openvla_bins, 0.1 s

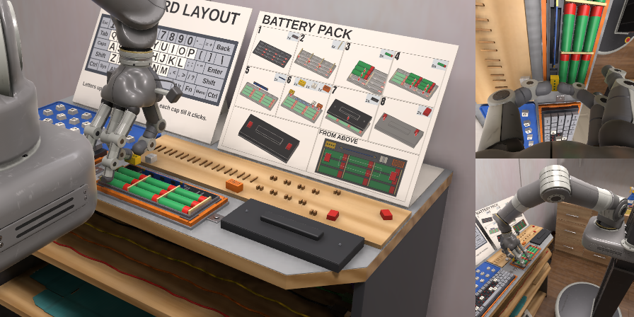R -200 -6 1255, -9 94 33, -56 23 -79, 8, tips 0 -17 158, 30 94 176, 0 14 160, -30 94 176. Base. Camera 589, 2 -90 -43

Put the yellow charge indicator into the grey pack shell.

127 131 130 128 128 128 0 128 128 128 128 128 128 128 128 128 128 128 128 128 128 128
